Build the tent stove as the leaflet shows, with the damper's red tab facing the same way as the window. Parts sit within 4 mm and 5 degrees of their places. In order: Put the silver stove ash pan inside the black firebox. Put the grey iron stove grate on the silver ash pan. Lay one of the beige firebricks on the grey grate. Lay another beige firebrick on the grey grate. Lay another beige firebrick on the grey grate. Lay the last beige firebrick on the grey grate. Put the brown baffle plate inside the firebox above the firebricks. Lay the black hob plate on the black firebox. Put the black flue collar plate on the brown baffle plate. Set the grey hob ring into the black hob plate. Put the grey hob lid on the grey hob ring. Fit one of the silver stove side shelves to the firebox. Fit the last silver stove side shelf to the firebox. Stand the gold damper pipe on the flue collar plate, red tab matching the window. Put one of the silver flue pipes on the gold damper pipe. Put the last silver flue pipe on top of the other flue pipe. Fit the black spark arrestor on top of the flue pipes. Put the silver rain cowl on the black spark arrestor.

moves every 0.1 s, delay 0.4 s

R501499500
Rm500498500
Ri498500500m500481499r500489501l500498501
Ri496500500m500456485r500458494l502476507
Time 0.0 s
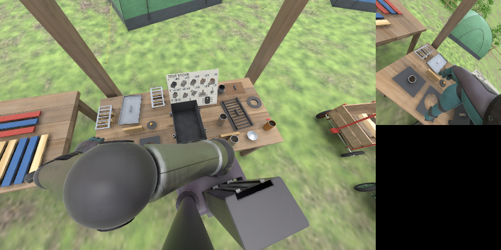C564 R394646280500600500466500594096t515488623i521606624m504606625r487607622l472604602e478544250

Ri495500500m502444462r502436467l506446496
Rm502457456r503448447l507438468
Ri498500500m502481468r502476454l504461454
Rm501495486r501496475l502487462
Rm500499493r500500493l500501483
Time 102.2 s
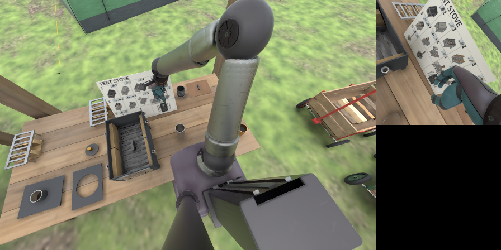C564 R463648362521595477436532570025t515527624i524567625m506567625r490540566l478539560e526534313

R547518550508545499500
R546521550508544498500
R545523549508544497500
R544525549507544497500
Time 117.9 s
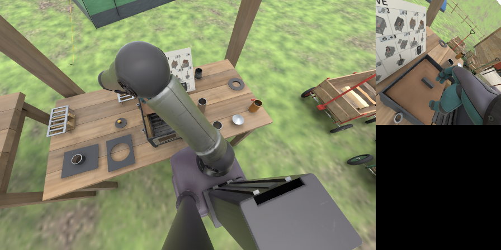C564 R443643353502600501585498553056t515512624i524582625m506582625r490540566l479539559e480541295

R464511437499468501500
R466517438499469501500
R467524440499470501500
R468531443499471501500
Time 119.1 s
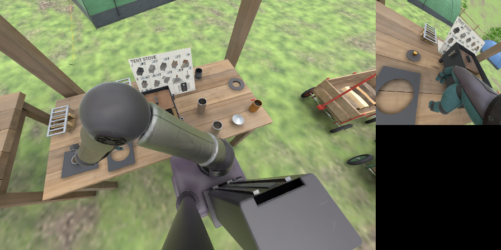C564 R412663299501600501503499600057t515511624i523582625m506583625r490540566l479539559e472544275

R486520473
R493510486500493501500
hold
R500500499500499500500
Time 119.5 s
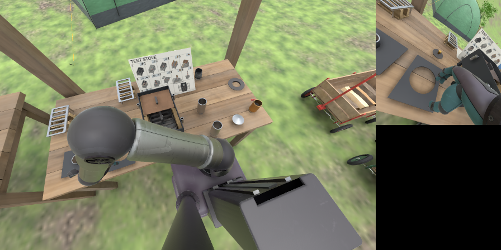C564 R401676280501600500472500596057t515511624i523582625m506583625r490540566l479539559e463554267

hold
hold
hold
R502509501
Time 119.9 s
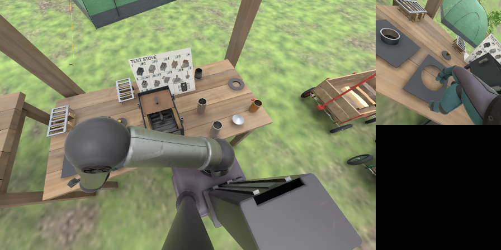C564 R399679277500600500466500594057t515511624i523582625m506583625r490540566l479539559e461555265

R502519501
R502530501
R501534500
R501533500
R501530500
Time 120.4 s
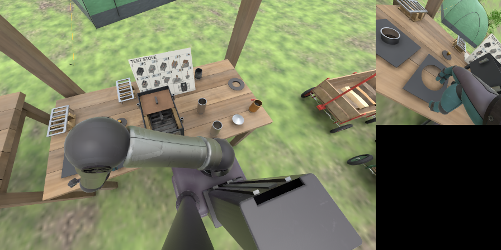C564 R399680277500600500466500594057t515511624i523582625m506583625r490540566l479539559e461556265

R501524500
R501519500
hold
R501506500
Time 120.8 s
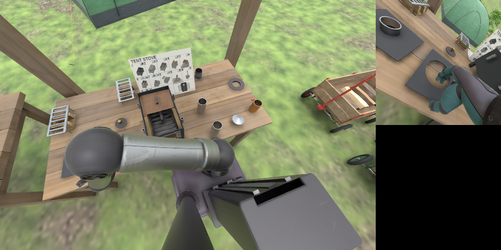C564 R400691277500600500466500594057t515511624i523582625m506583625r490540566l479539559e456562263

R501502500499500501500
hold
hold
hold
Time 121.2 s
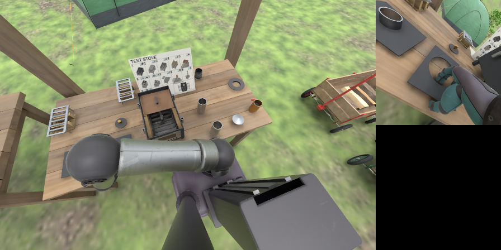C564 R400697277500600500466500594056t515511624i523582625m506582625r490540566l479539559e453568261

Rt500506500i500495500m500495500
hold
hold
Rt500505500i500495500m500496500
Rt501505500m500496500
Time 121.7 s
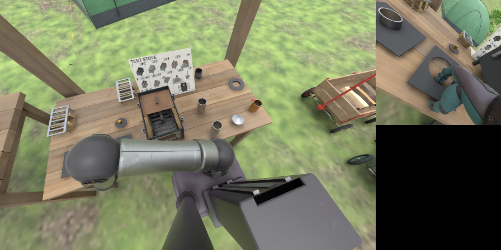C564 R399697277500600500466500594056t515511624i523582625m506582625r490540566l479539559e453568261

Rt501500500i500495500m500496500
Ri500495500m500496500
Rm500496500
Ri500495500m500496500
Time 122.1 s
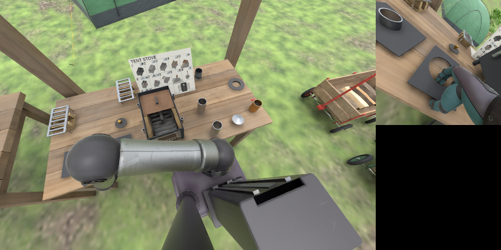C564 R399697277499600500466500594049t514514624i524578625m506577625r490540566l479539559e453567261

Ri500495500m500499500
Ri500495500m500501500
Ri500494500
Rt500511499i499495499m500495499r500500499
Rt501522497i499489498m500490498r500500497l500500498
Rt502530493i498485496m500485495
Ri499488497r500500497l501500497
R501500500t502528493i499487497m499484495r500500497
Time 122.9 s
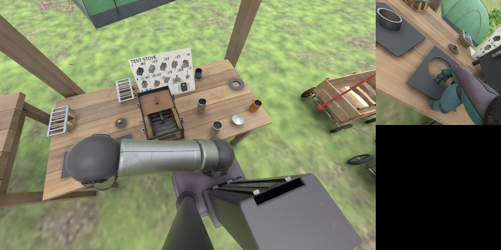C564 R399697277499600500466500594044t515515624i524574626m506573625r490540566l479539559e453568261

R501497500l501501498
R501493500498500499500r500500497l500500498
R501490501496500498500
R500484503492500497500r500501497l500500498
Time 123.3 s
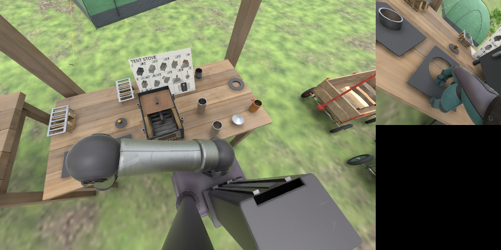C564 R399697277500600499466500594037t515519624i523571625m507571625r490540563l479539557e453567261

R499479505489500496500
R499476506487500496500t503529492r500501498l500501498
R499477507487500496500
R499480506488500496500r500501498l500501498
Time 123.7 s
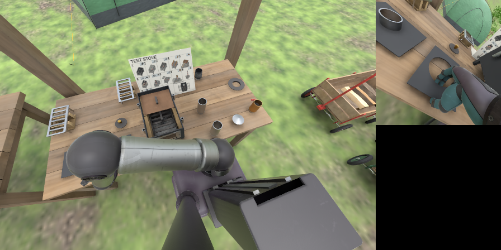C564 R400695277501600497466503594037t515518624i524570625m506570625r490540560l479539554e454566263

R498482506489500497500
R498483506490500497500
R498483507490500497500r499501499l500501500
R498484507490500497500
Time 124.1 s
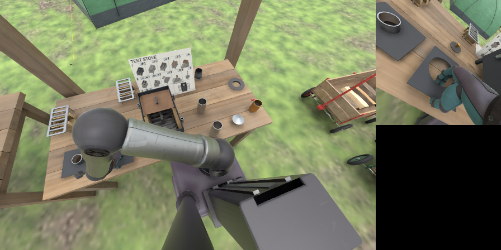C564 R399689278506598483467518593037t515519624i524571625m506571625r490541557l478541552e457560273

R498484508490500497500
R498483509488500496500e509501536
R497479512486500495500e511503543
R495475516483500494500e513506548
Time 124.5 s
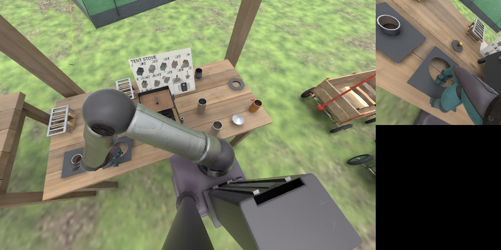C564 R399683280510596472468530590037t515519624i524571625m506571625r490542556l478542551e460558283

R494474519481500494500
R494474521480500493500
R493475522480500493500
R493476523480500493500
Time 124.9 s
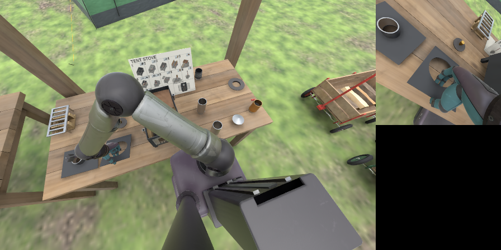C564 R398678282515590459470543585037t516519624i524571625m506571625r490543556l478542551e463557295

R493477524479500494500
R492478525479500494500t501528493m499484494r500501500
R492479526480500494500
R491481527480500494500
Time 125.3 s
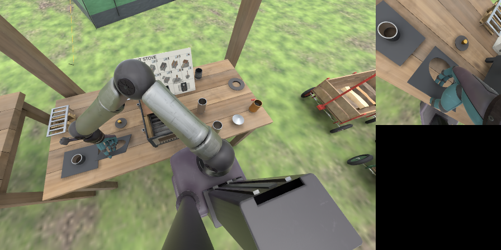C564 R395668289522576439475565572037t516519624i524571625m506571626r490543556l478542551e467562312

R491483528480500494500
R492486526482500494500
R494489523485500495500
R495492518487500496500
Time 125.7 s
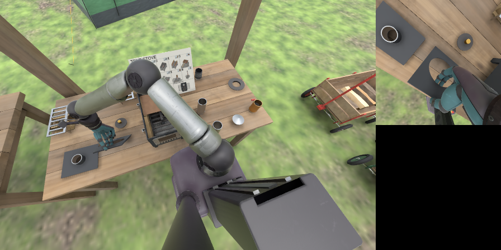C564 R393662295527561425480579557037t515519624i524571625m506571626r490543556l478542551e468568320

R496493516489500497500
R498488512492499497500
R500477508495499498500
R507465505498494499500t502527493m500482493
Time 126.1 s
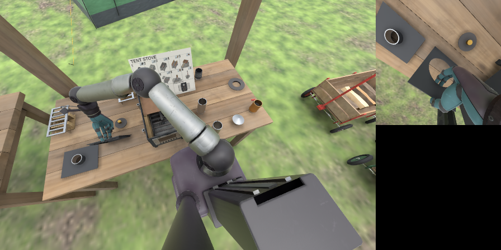C564 R390658303530543415486590541037t515520624i524572625m506571626r490543556l478542551e465580326

R518455505499487500500
R528452506500479500500
R536454507500474500500e508480498
R539457508500472500500
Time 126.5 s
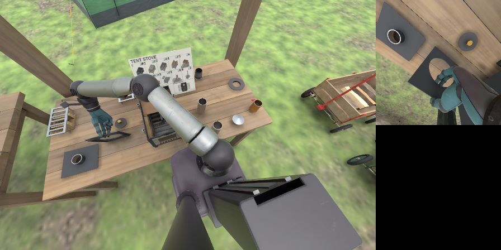C565 R389653307532534412488594532037t515520624i524572625m506572626r490543556l478542551e463587327

R541460508500471500500
R540460508501470500500
R541460507501470500500
R541460507500470500500
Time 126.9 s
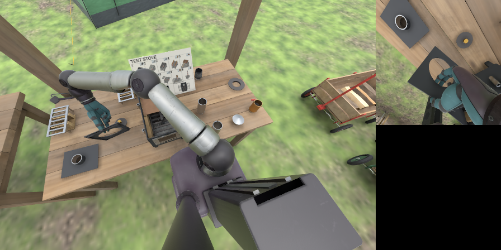C564 R398639310551534421482594528037t515520624i524572625m507571626r490543556l478542551e465581326

R542460507500470500500
R542462507500470500500e519463485
R542464506500470500500e521460481
R543466506500470500500e524460481
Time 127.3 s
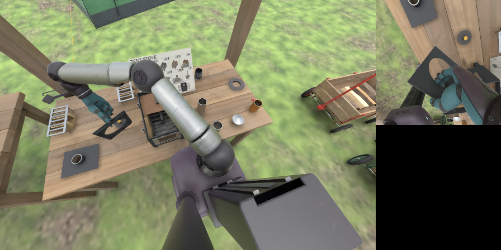C564 R412626313574534442473594521037t515520624i524572625m507571626r490543556l478542551e469572325

R543469506500470500500
R543473507500470500500
R543478506500470500500
R544482506500470500500
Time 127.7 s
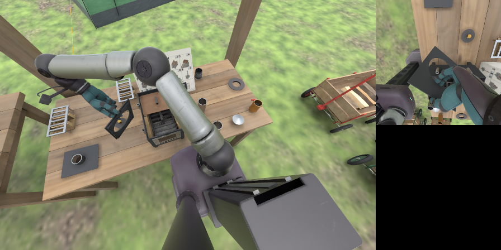C564 R425615317589534469468594511037t515520624i524572625m507571626r490543556l478542551e475560321

R544486506500470501500
R541490505500473501500
R534493504500478501500
R524495503500484500500
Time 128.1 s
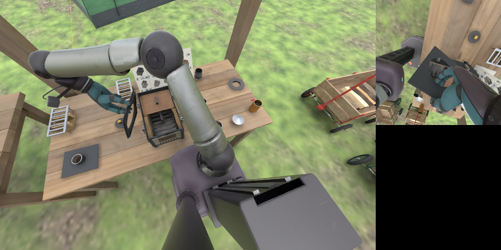C564 R439607321594534500466594500037t515520624i524572625m507571626r490543556l478542551e485549317

hold
R506498500
hold
hold
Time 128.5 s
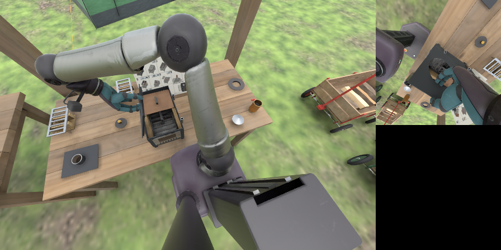C564 R451604324590534527467594490037t515520624i524572625m507571626r490543556l478542551e497539312

hold
R501506499500499503500
R501514499500498505500
R501518499
